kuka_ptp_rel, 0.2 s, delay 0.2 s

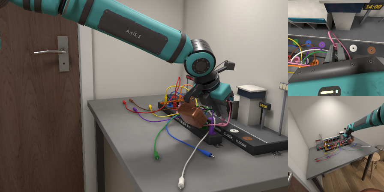R joints 6 5 108 24 37 139, 800 -25 67, 54 19 -82, 32 -95 0, 10. Camera 292 -757 342, 31 92 -25, 95 -32 1

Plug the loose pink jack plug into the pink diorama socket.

PTP_REL {A1 0.00, A2 0.34, A3 0.54, A4 0.53, A5 -0.76, A6 -0.65}
GRIP(0.5)
